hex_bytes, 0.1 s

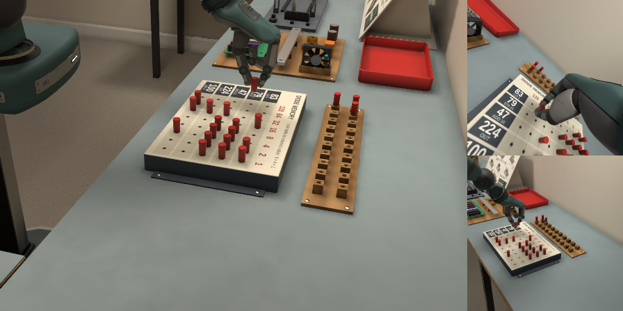R 51 364 880, 1 100 0, 96 -1 -29, 0, tips 15 37 124, 16 57 125, 7 44 65. Camera 447, 2 51 86, 100 -4 0

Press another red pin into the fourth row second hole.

7BF74A81980380082CFFF800800800800800800800800800
